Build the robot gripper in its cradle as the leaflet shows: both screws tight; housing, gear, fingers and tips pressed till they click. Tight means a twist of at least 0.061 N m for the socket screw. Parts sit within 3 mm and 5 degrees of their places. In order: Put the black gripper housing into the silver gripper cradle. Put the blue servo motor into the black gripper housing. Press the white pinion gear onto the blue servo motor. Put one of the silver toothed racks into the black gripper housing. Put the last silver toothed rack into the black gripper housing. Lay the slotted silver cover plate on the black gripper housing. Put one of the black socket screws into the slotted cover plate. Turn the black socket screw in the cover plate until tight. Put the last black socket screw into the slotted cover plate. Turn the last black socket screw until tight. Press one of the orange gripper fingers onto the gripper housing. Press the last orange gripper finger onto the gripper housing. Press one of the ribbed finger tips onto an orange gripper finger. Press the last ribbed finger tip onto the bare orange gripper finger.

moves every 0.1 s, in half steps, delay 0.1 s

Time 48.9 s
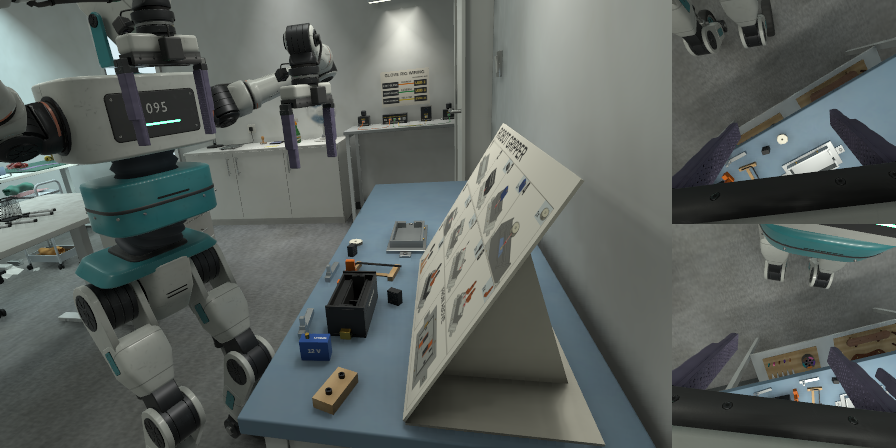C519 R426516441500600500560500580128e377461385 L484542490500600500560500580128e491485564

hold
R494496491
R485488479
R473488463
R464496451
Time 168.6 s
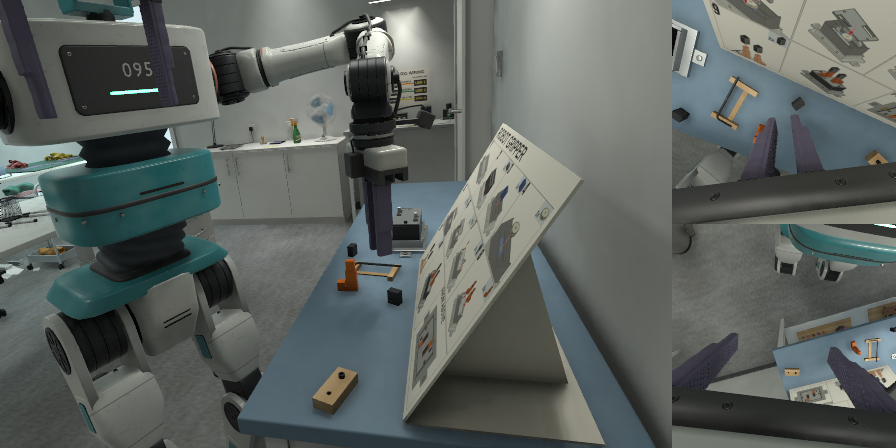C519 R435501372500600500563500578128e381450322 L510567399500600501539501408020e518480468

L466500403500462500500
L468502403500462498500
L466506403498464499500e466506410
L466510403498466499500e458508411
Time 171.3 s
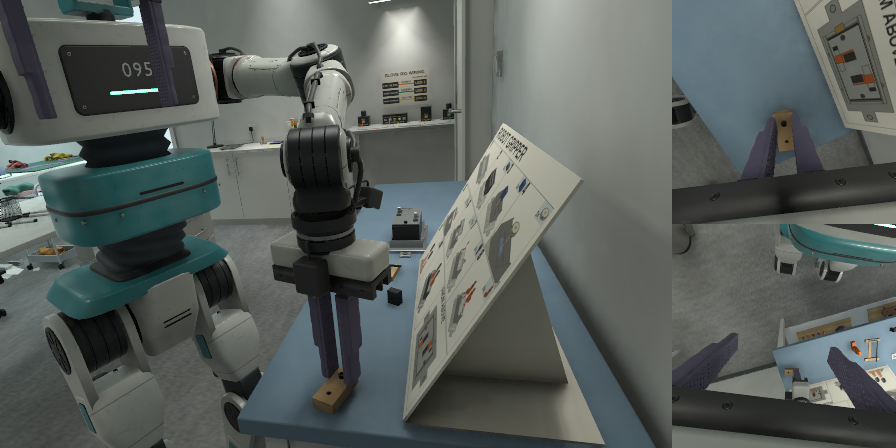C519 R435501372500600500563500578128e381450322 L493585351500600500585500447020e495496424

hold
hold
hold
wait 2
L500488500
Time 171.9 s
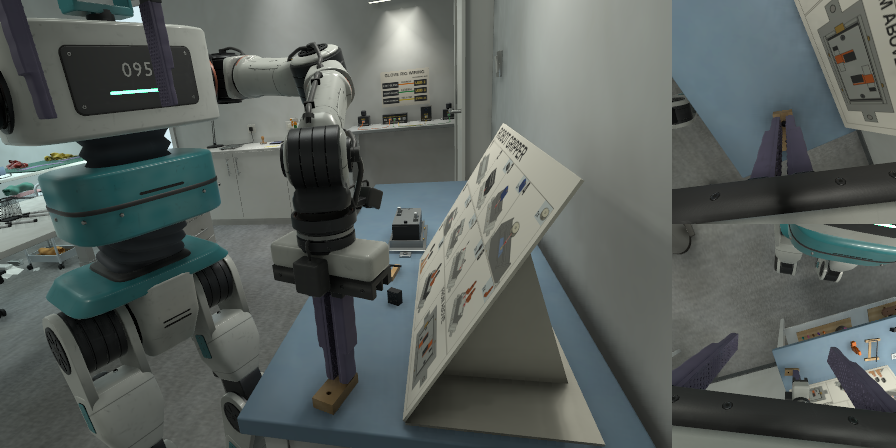C519 R435501372500600500563500578128e381450322 L493585351500600500585500447007e495496424

L500472502500496500500
L503446512500480500500
L508426523500464500500e524442523
L515424544500450500500e537438542
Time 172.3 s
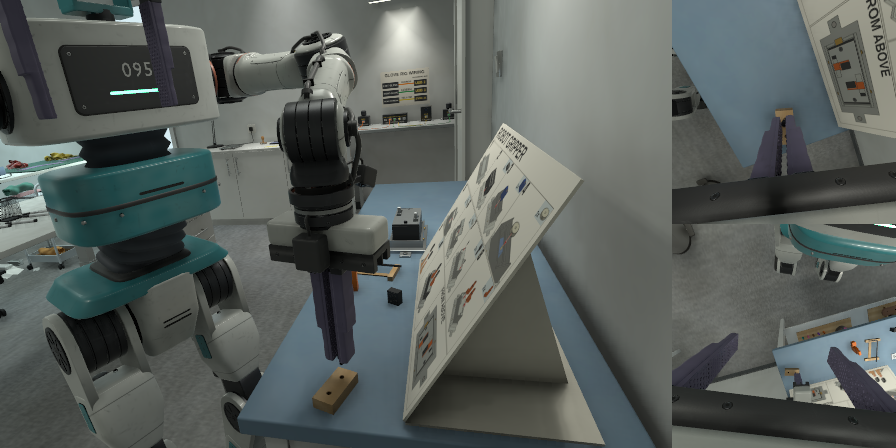C519 R435501372500600500563500578128e381451322 L494574354500600499592499460007e499488427

L520434565502438501500e546448561
L525450576502434501500e544450572
L526468582500434502500
L526480582500434502500
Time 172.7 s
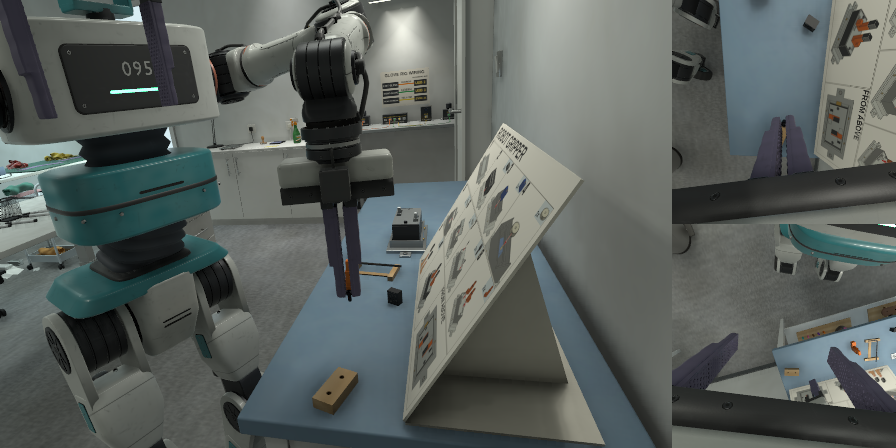C519 R435501372500600500563500578128e381450322 L499562369501600499600499507007e509477443

L526488580502434501500
L525496578502434501500e522480567
L524498574502434501500e518482568
L524498572502434501500e514482567
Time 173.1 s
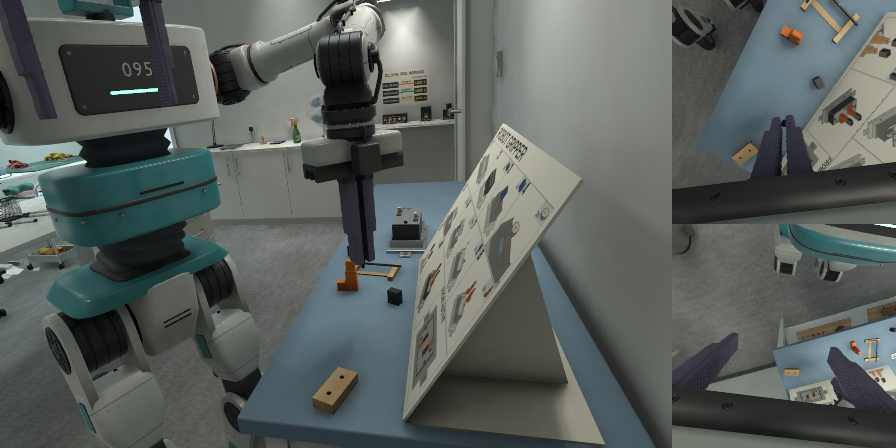C519 R435501372500600500563500578128e381450322 L505560386500600499584500555007e515473459

L524500572502434501500
L523500571500434502500
L523500569500434500500
L523502569502434500500
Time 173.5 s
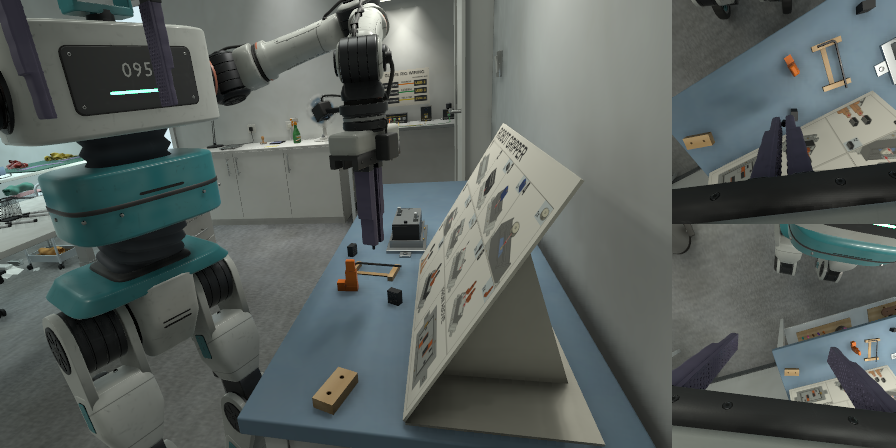C519 R435501372500600500563500578128e381450322 L510560400500600499552501586007e517471470

L523500569502434500500e499490562
L523500569502434500500e496488567
L520500567500434500500e495500565
L520500567500434502500
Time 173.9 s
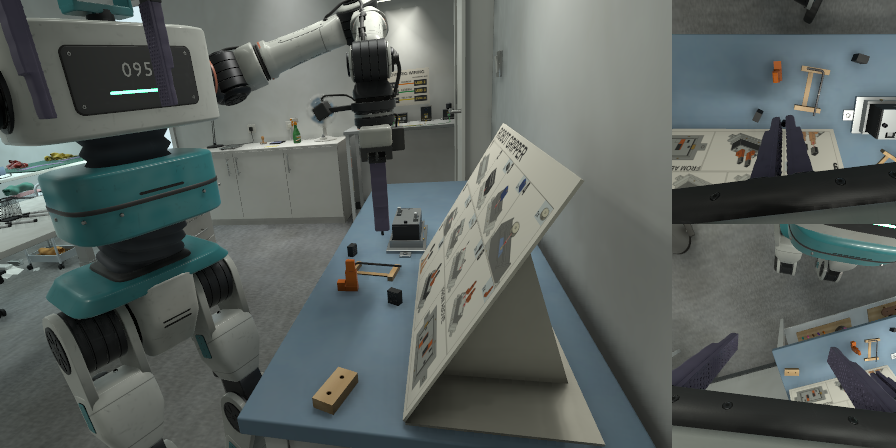C519 R435501372500600500563500578128e381450322 L515560415500600499503501600007e517469485

L523500569500434502500e492522570
L523500571502434500500e489524573
L523502571502434500500e483518568
L523500571502434500500e480526571
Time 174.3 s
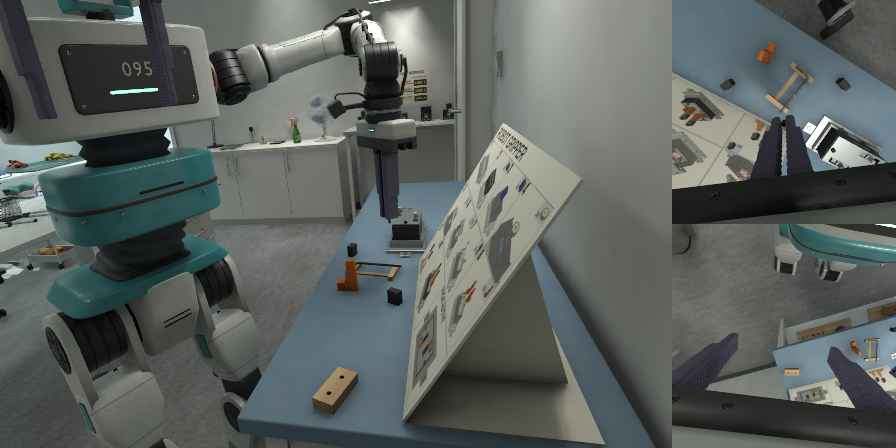C519 R435501372500600500563500578128e381450322 L521561432500600500448500586007e514474505

L523500571500434500500e476534572
L524500574500436500500
L525500576502436500500
L526502580502434500500
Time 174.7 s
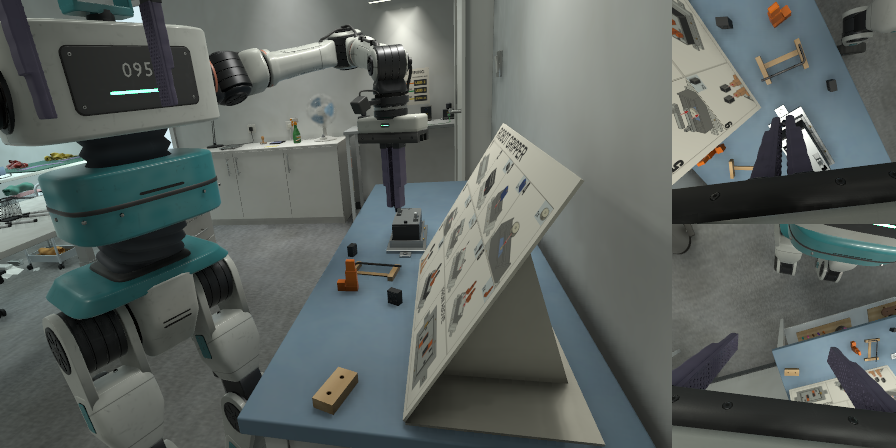C519 R435501372500600500563500578128e381450322 L526560447500600499417501556007e510479517

L526504582502434500500
L529506588502434500500
L530508591502436500500
L531518593500438500500
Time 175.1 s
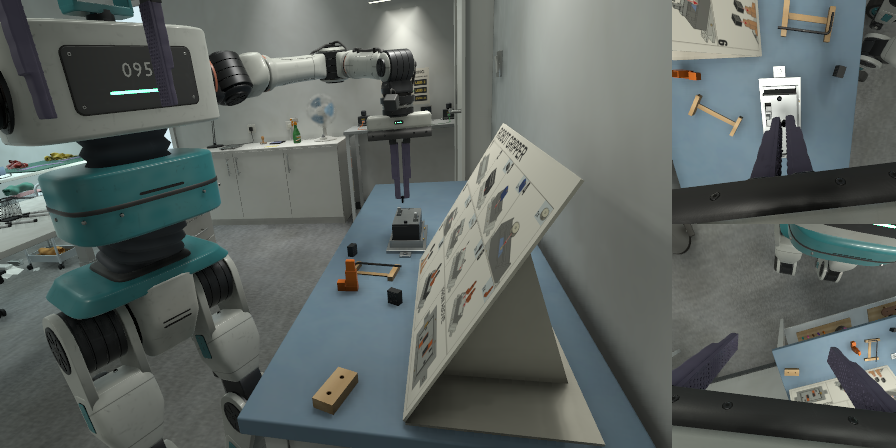C519 R435501372500600500563500578128e381450322 L533562468500600500400500502007e498488534

L527528586500444500500
L518532557502464500500
L508528523502484500500
L503518505
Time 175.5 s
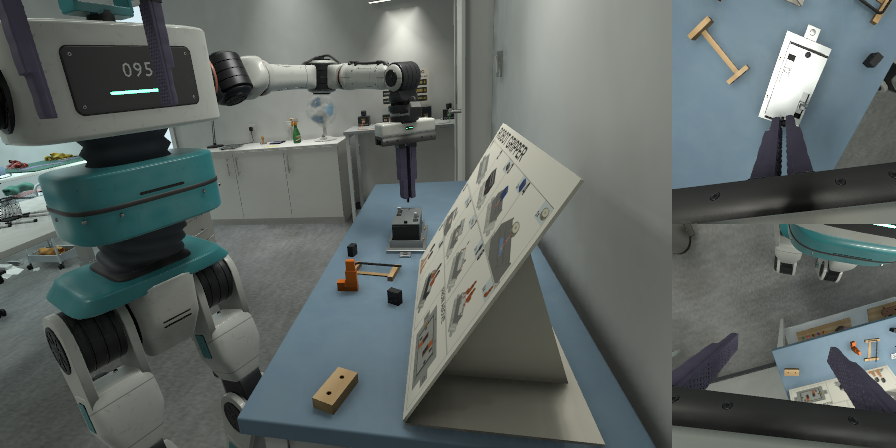C519 R435501372500600500563500578128e381450322 L537568481500600500404500472007e492493540

hold
hold
hold
L500504498
L500506498
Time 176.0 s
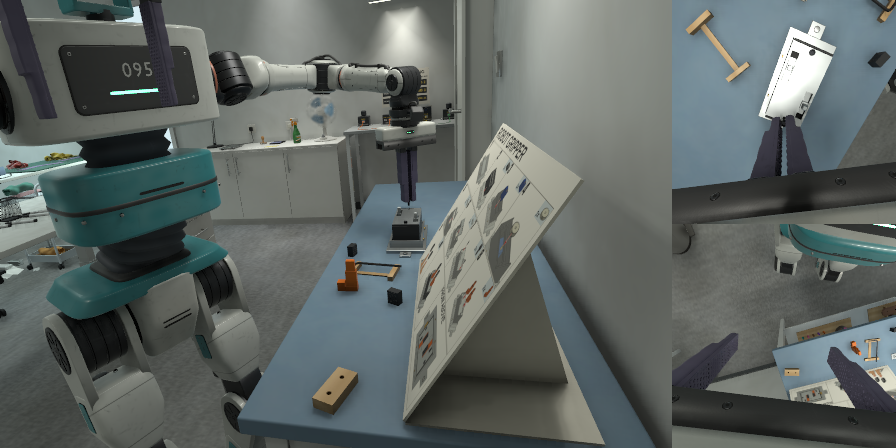C519 R435501372500600500563500578128e381450322 L538569481500600500404500473007e492493540

L500508500
L500508500
L500508500
L500510500
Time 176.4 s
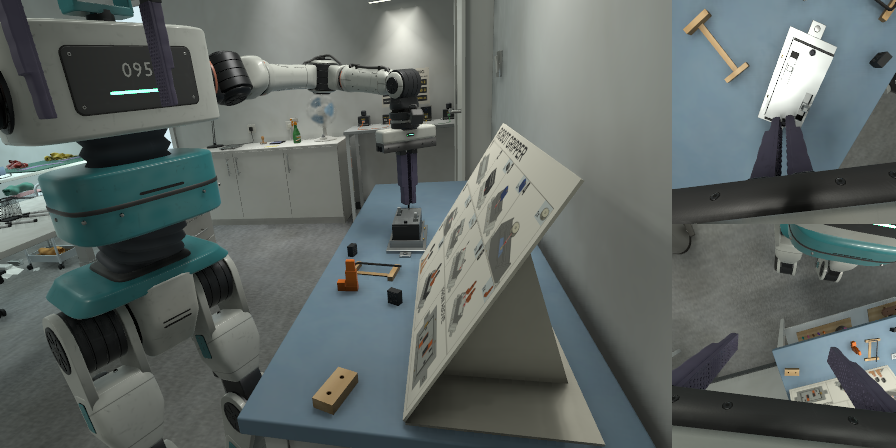C519 R435501372500600500563500578128e381450322 L537571481500600500404500473007e492493540

L500510500
L500508500
hold
hold
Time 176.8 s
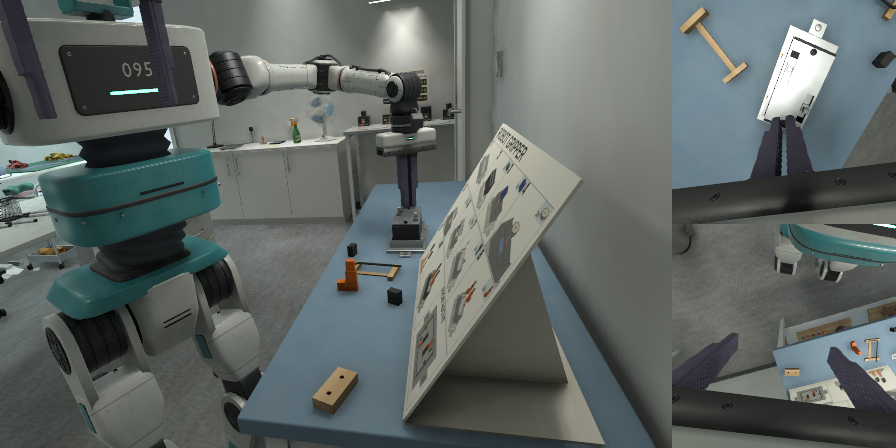C519 R435501372500600500563500578128e381450322 L537572481500600500404500473007e493492540

L500500500500504500500
L500500500500514500500
L500500500500554500500
L500502500500594500500
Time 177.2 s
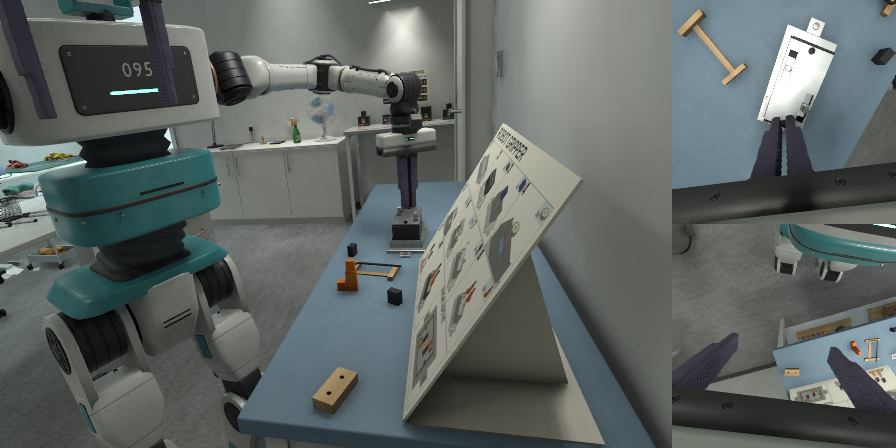C519 R435501372500600500563500578128e381450322 L537572481500600500401500483007e493492540

L500502500500610500500
L500500500500614500500
L500502498500616500500
L500502498500616500500
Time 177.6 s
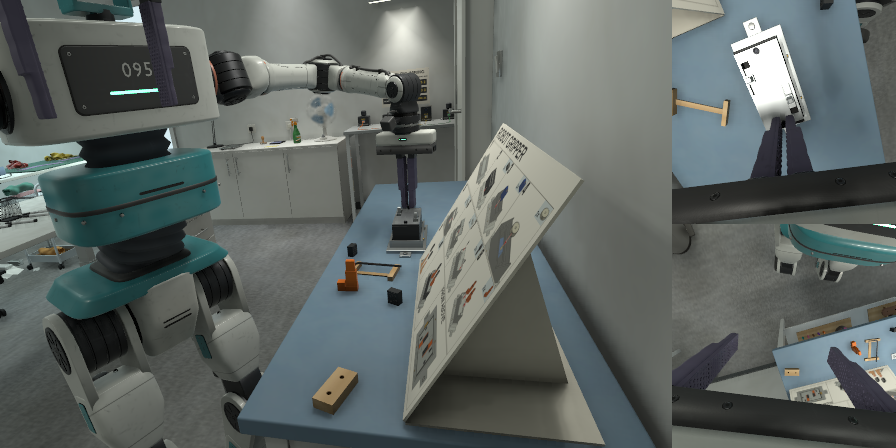C519 R435501372500600500563500578128e381450322 L537572481500600500421500562007e493492540

L500500498500616500500
L500500498500616500500
L500502498500616500500
R500500500 L500502498500614500500
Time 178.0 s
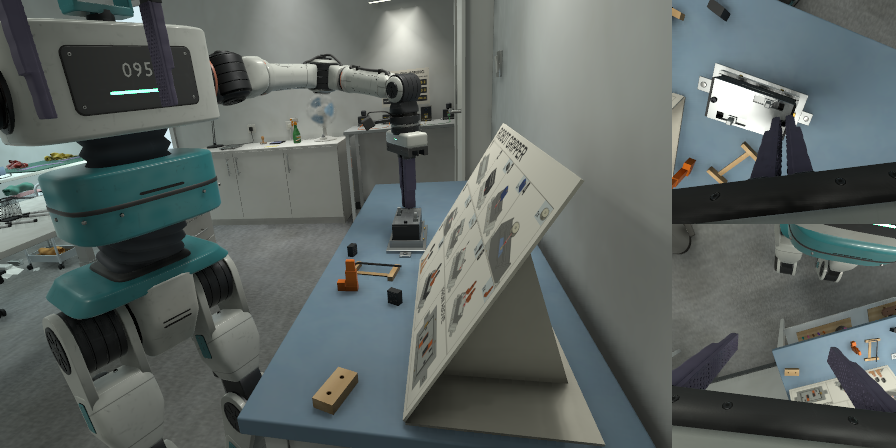C519 R435501372500600500563500578128e381450322 L537572481500600500498500600007e493492540

L500500498500614502500
L500500498500616502500
L500500498500616500500
L500502498500616500500
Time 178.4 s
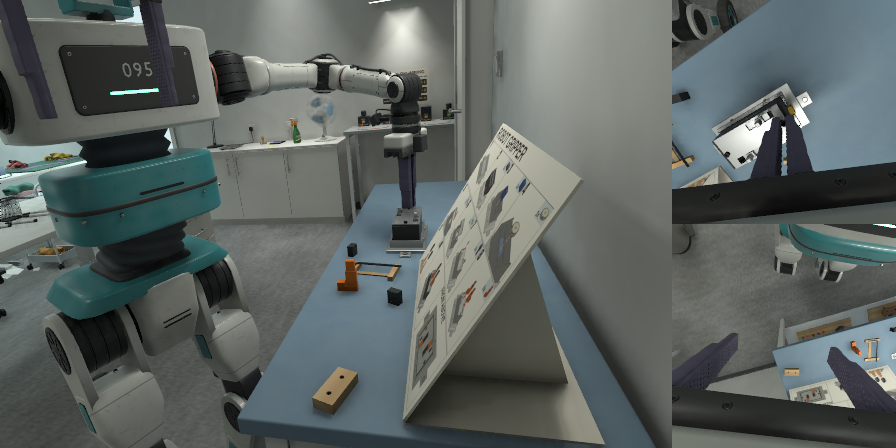C519 R435501372500600500563500578128e381450322 L537572481500600500568500573007e493492539

L498502500498616500500
L498502500498614500500
L498502500500614500500
L500500500500616500500
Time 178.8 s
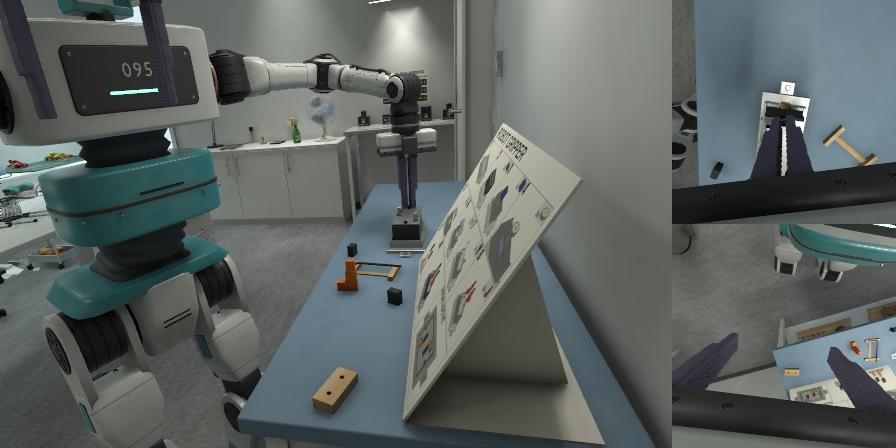C519 R435501372500600500563500578128e381450322 L537573481500600500600500494007e493492540

L500502500500616500500
L500502500500616500500
L500500500500616500500
L500500500500614500500
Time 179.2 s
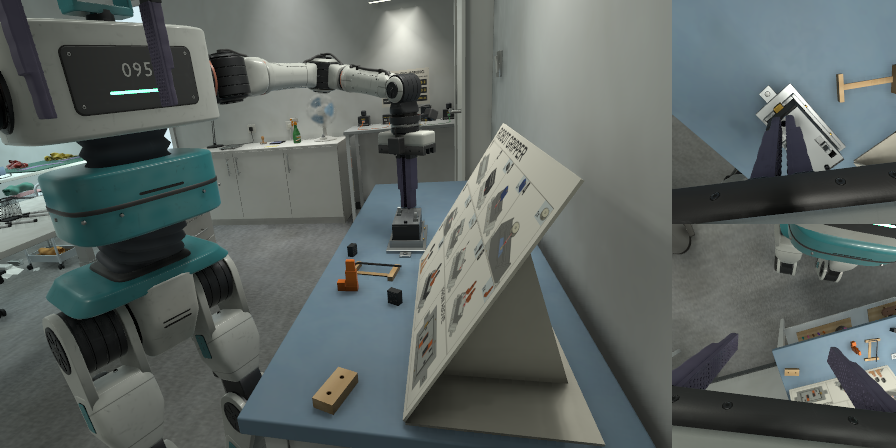C519 R435501372500600500563500578128e381450322 L537573481500600500549500413007e493491540

L500500500500614500500
L500502500500616500500e500502500
L500500500500616500500
L500500500500606500500
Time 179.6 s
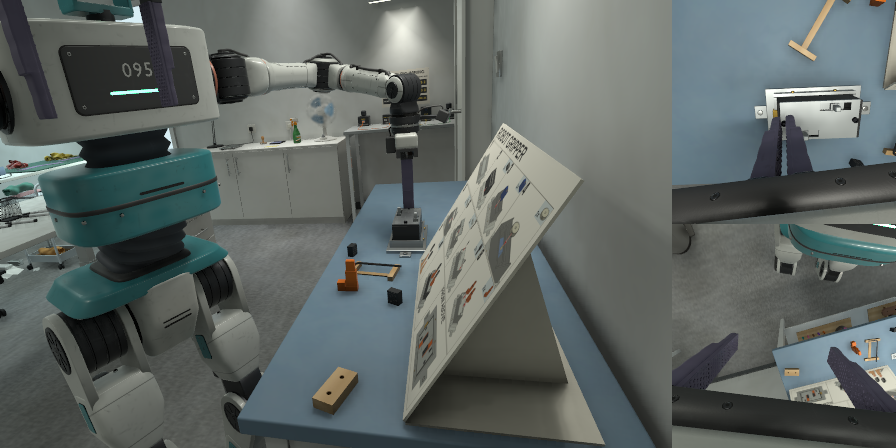C519 R435501372500600500563500578128e381451322 L537573481500600500465500407007e493492540

L500500500500566500500
hold
hold
L500500500500500500500
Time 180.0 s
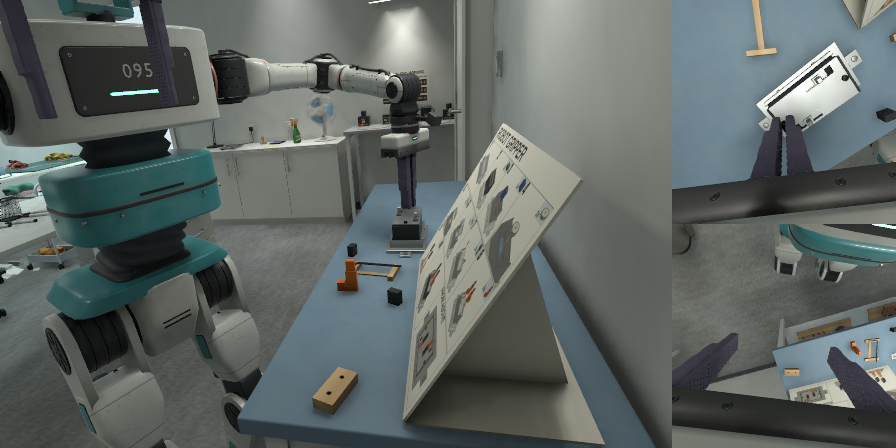C519 R435501372500600500563500578128e381451322 L537573481500600500431500428007e493492540

hold
L500500500500500500510
L500500500500500500507
L500500500500490500500
L500500500500450500500
L500502500500406500500
L500500500500388500500
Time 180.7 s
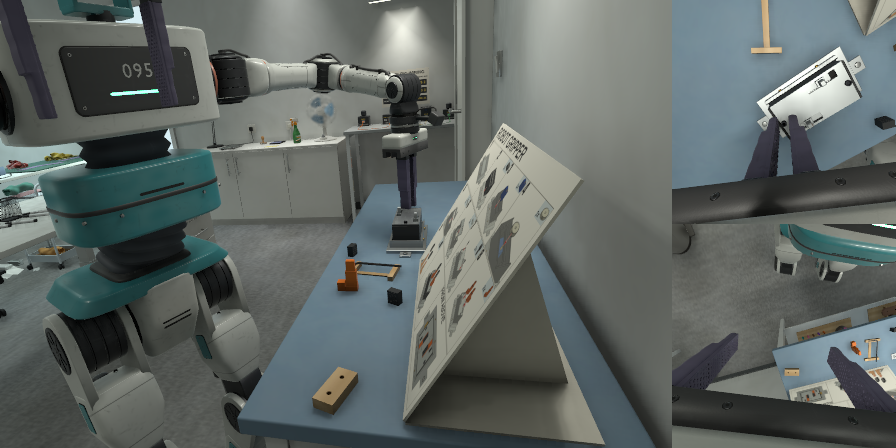C519 R435501372500600500563500578128e381451322 L537573481500600500452500412014e493492540

L500500500500384500500
L500500500500384500500
L500500500500384500500
L500502500500384500500
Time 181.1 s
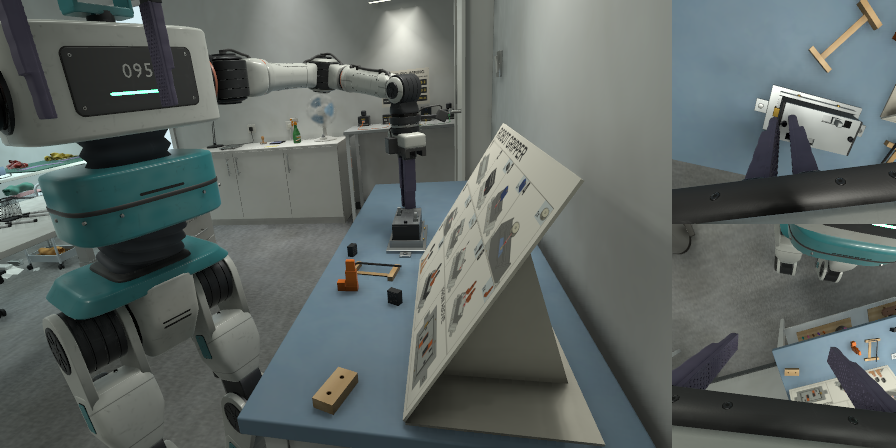C519 R435501372500600500563500578128e381451322 L537573481500600500537500407014e493491540

L500500498500384500500
L500500500500384500500
L500500500500384500500
L502500500500384500500
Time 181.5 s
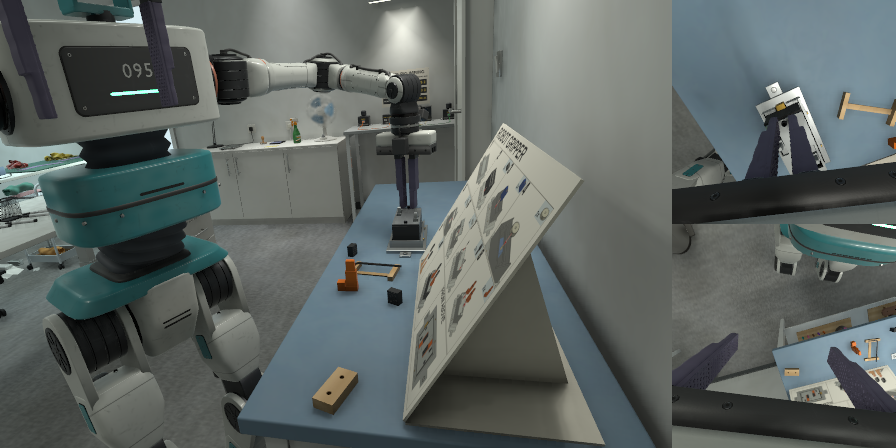C519 R435501372500600500563500578128e381451322 L537573481500600500595500470014e493491540

L500500500500384500500
L500500500500384500500
L500500500500384500500
L500502500500384502500
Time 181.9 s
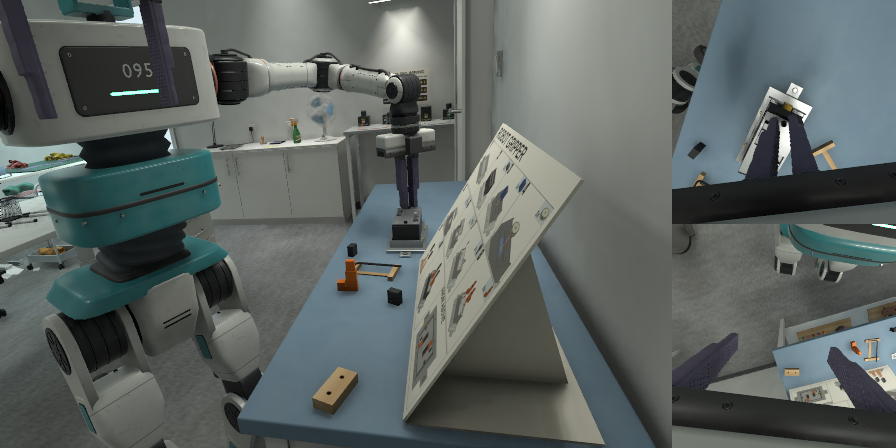C519 R435501372500600500563500578128e381451322 L537573481500600500589500546014e493491540

L500502498500384500500
L500500500500384500500
L500500500500384500500
L500500500500384500500
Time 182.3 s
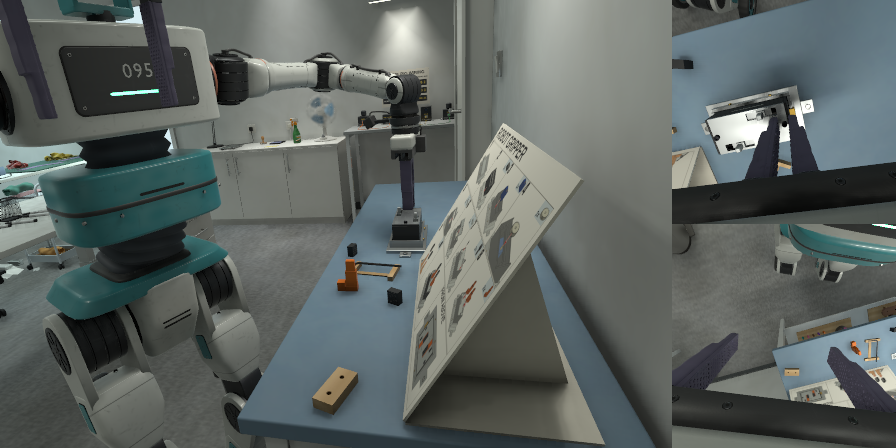C519 R435501372500600500563500578128e381451322 L537573481500600500521500598014e493491539

L500500500500384500500
L500500500500384500500
L500500500500384500500
L500500500500386498500
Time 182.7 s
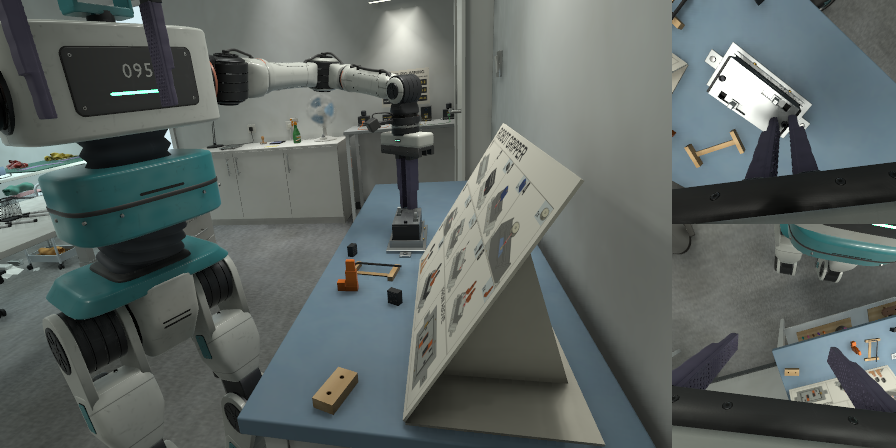C519 R435501372500600500563500578128e381451322 L537573481500600500429500571014e493491539

L500500500500384498500
L500500500500384500500
L500500500498392500500
L500502500500434500500
